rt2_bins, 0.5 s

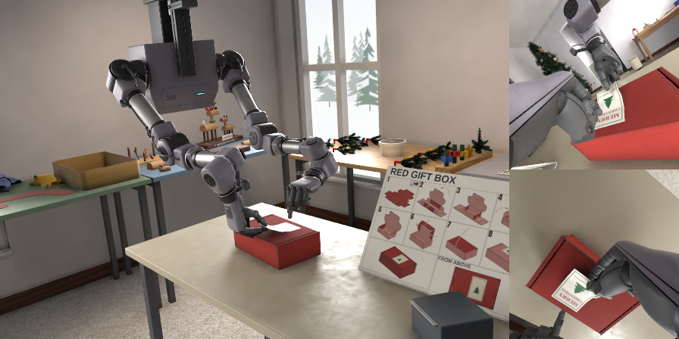R 617 -61 859, 1 87 -49, 6 -48 -87, 0, tips 15 40 124, 21 51 125, 5 50 124, -12 43 56, -28 40 50. L 623 44 870, 16 -47 -87, -27 82 -50, 0, tips 21 -44 80, 20 -46 124, 5 -43 75, -11 -40 66, -27 -37 60. Base. Camera 1779 -820 1366, -82 53 -23, 56 83 -9

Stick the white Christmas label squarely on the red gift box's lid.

0 128 129 127 127 128 128 255 128 128 128 128 128 128 128 128 128 128 128 128 128 128 128 128 127 127 127 129 128 255 128 128 128 128 128 128 128 128 128 128 128 128 128 128 128 128 128 128
